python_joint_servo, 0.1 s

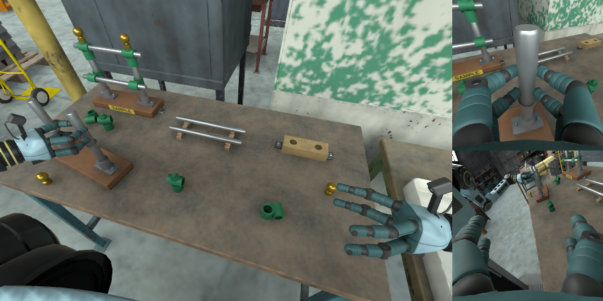R joints 3 29 1 117 113 -88 54, 364 -103 246, -12 98 -15, 90 5 -44, 112, tips 19 -66 131, 19 66 131, -19 66 131, -19 -66 131. L joints -36 34 63 93 117 -68 17, 357 576 198, 92 -30 -25, -31 -95 -1, 17, tips 18 16 130, 19 -17 130, -19 -16 130, -19 15 130. Torso joints 751. Base. Camera 123 33 609, 61 26 -75, 40 -92 0
right.servo_j([0.059, 0.514, 0.015, 2.035, 1.968, -1.540, 0.934])
right.gripper.move(0.112)
right.move_thumb(0.019, -0.066, 0.131)
right.move_index(0.019, 0.066, 0.131)
right.move_middle(-0.019, 0.066, 0.131)
right.move_ring(-0.019, -0.066, 0.131)
left.servo_j([-0.623, 0.596, 1.094, 1.629, 2.045, -1.182, 0.295])
left.gripper.move(0.017)
left.move_thumb(0.018, 0.016, 0.130)
left.move_index(0.019, -0.017, 0.130)
left.move_middle(-0.019, -0.016, 0.130)
left.move_ring(-0.019, 0.015, 0.130)
torso.move(0.751)
base.move(0.000, 0.000, 0.000)

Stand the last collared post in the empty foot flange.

left.servo_j([-0.615, 0.588, 1.081, 1.617, 2.042, -1.181, 0.276])
left.gripper.move(0.002)
left.move_thumb(0.018, -0.009, 0.117)
left.move_index(0.019, 0.025, 0.099)
left.move_middle(-0.019, 0.023, 0.103)
left.move_ring(-0.019, -0.022, 0.106)
